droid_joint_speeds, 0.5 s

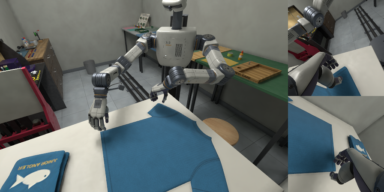R joints 74 17 -40 39 44 -66 1, 803 -244 854, 0 0 -100, 99 15 0, 32, tips 15 23 124, 21 70 125, 4 71 126, -12 72 122, -27 74 109. L joints 73 18 -66 76 100 -83 -57, 540 -20 856, 0 0 -100, 36 93 0, 34, tips 15 -22 124, 21 -71 125, 4 -71 125, -12 -72 122, -27 -74 109. Torso joints 570. Base. Camera 1197 106 1362, -77 -26 -58, -29 96 -5

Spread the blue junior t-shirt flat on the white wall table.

[0.07, -0.09, 0.01, -0.26, 0.02, 0.11, -0.13, 0.66, 0.000, 0.000, 0.000, 0.000, 0.000, 0.000, 0.000, 0.000, 0.000, 0.000, 0.000, 0.000, 0.000, 0.000, 0.000, -0.03, 0.01, 0.00, 0.01, -0.02, 0.02, -0.01, 0.66, 0.000, 0.000, 0.000, 0.000, 0.000, 0.000, 0.000, 0.000, 0.000, 0.000, 0.000, 0.000, 0.000, 0.000, 0.000, 0.000, 0.000, 0.000, 0.000]
